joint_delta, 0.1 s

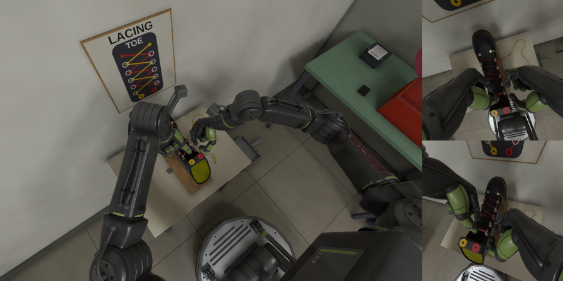R joints 64 32 -57 98 71 -76 73, 502 -26 178, -33 57 -75, 92 2 -39, 5, tips 18 32 106, 18 62 108, 6 43 74, -10 41 66, -21 39 60. L joints 77 14 -60 71 77 -102 72, 512 14 203, -58 -36 -73, -74 -15 66, 0, tips 16 -38 125, 16 -55 126, 7 -44 68, -10 -42 60, -21 -41 54. Torso joints 236. Base. Camera 314 154 800, 27 -34 -90, -62 -78 11

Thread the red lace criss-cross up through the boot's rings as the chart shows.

R504491497491505494499501t500500500i500500500m500500500r500500499l500500500 L499487495497493502514500t501494498i501506498m500500501r500501500l500500500 B500500500
